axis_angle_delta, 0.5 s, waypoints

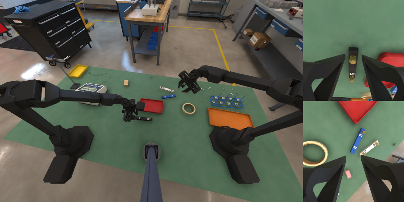R 369 -201 997, 26 23 -94, 71 61 35, 30. L 222 103 879, -3 -34 -94, 99 -12 1, 34. Head 0 55. Camera -88 0 1508, 57 0 -82, 0 -100 0

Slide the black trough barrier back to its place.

right position: 0.0 0.0 0.0
left position: -0.1 0.0 -1.2; rotation: 0.47 0.86 0.18 0.5
